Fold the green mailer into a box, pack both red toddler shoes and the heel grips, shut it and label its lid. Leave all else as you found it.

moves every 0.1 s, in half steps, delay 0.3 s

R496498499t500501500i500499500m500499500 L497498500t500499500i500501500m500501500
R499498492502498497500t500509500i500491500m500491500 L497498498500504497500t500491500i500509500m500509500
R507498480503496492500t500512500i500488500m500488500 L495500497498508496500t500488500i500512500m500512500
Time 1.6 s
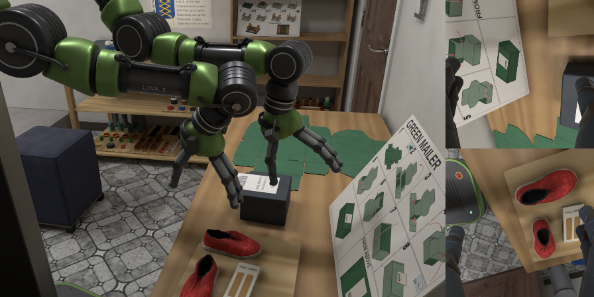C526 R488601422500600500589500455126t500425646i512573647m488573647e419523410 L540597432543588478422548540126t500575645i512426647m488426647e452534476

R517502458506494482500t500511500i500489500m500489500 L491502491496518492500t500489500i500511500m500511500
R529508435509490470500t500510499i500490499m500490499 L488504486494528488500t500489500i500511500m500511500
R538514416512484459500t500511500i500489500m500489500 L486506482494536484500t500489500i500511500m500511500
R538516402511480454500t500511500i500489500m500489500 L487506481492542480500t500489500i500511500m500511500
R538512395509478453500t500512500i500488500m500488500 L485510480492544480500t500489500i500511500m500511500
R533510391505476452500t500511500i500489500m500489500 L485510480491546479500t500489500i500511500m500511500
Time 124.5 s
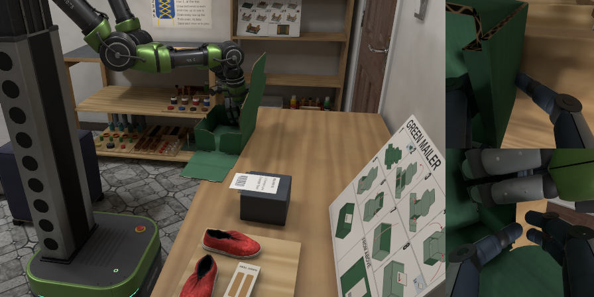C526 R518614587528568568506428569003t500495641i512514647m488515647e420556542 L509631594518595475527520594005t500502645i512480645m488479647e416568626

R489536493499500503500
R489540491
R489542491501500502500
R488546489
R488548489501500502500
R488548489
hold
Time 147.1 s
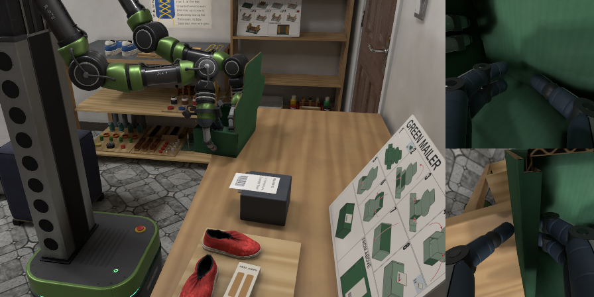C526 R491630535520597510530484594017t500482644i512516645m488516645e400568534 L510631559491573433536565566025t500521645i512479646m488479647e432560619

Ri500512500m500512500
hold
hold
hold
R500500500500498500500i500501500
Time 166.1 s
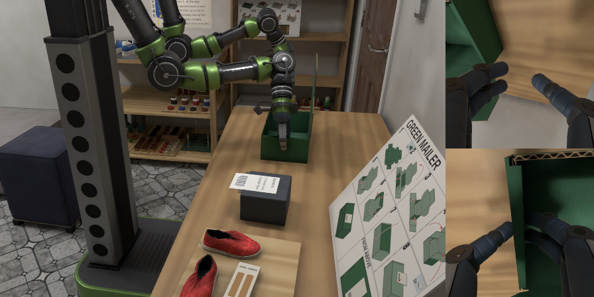C526 R544625523510600498517500599011t500485645i512514646m488514646e456566526 L561600610527585455544531584027t500523646i512479646m488479647e456573627

Rt500473500i500527500m500528500
Rt500481500i500520500
hold
Rt500495500
Rt500498500
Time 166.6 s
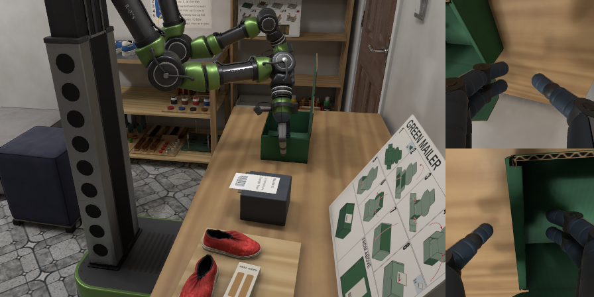C526 R544625523510600498517500599079t500451646i512547647m488547647e456566526 L561600610527585455544531584027t500523646i512479646m488479647e456573627

Ri500501500
hold
R498496501
R498484501501502497500
R500468500503502495500
R499440498505504490500
R498418494508504487500
R489410478511502482500
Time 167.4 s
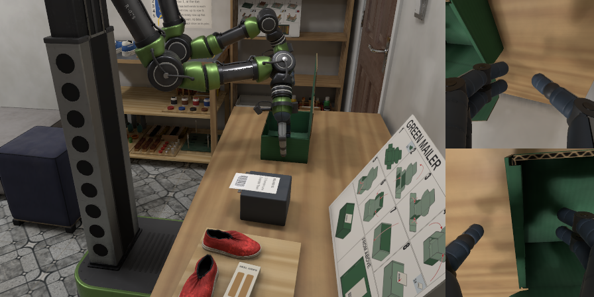C526 R544623523511599498518500598084t500449646i512550647m488550647e456567526 L561600610527585455544531584027t500523646i512479646m488479647e456573627

R473418456511502477500
R453436427512500473500
R438454402511498471500
R430470384508498474500
R430480376506498479500
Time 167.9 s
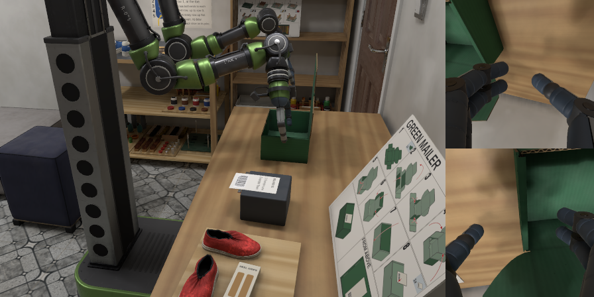C526 R541607516524597505518490598084t500449646i512550647m488550647e448570523 L561600610527585455544531584027t500523646i512479646m488479647e456573627

R434490370501500489500
R442498368497502499500
R445504364494504506500
R447506364492506509500
R447508364493506511500
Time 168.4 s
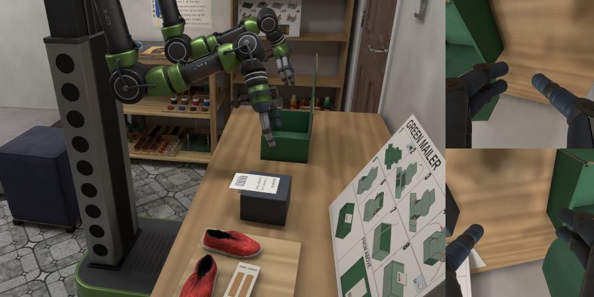C526 R529604492534594508516485598084t500449646i512550647m488550647e431573518 L561600610527585455544531584027t500523646i512479646m488479647e456572627

R448506361491506511500
R448508361491506511500
R448508361491506511500
R449508363493506511500
R447508364493506511500
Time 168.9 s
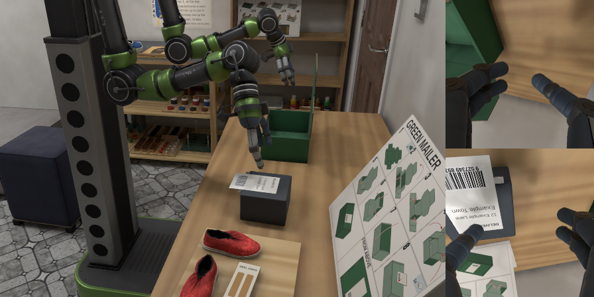C526 R520606469528596504520490597084t500449646i512550647m488550647e431573515 L561600610527585455544531584027t500523646i512479646m488479647e456572627

R449506363493506511500
R447508366491506511500
R450512369491506511500
R456522378
R463538394494504506500
